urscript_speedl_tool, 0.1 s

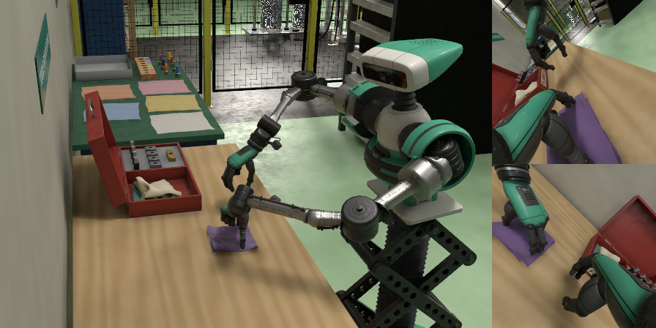R 0 863 1741, -1 100 0, -92 -1 -39, 43, tips 15 18 124, 24 76 125, 6 76 125, -10 40 66, -21 39 59. L -1 934 1562, -2 99 11, 17 11 -98, 96, tips 16 23 118, 24 -98 126, 6 -97 126, -10 -40 66, -22 -39 60. Base. Camera 951, 1 41 91, 100 -2 0

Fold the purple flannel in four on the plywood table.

speedl(in_tool([0.000, 0.000, 0.000, 0.00, 0.00, 0.00]), a=5) # right
rq_move(139) # right
set_thumb([0.000, 0.000, 0.000]) # right
set_index([0.000, 0.000, 0.000]) # right
set_middle([0.000, 0.000, 0.000]) # right
set_ring([0.000, 0.000, 0.000]) # right
set_little([0.000, 0.000, 0.000]) # right
speedl(in_tool([-0.003, -0.019, -0.002, 0.00, 0.00, 0.00]), a=5) # left
rq_move(0) # left
set_thumb([-0.005, -0.015, 0.007]) # left
set_index([0.000, 0.000, 0.000]) # left
set_middle([0.000, 0.000, 0.000]) # left
set_ring([0.000, 0.000, 0.000]) # left
set_little([0.000, 0.000, 0.000]) # left
set_base([0.000, 0.000, 0.00])
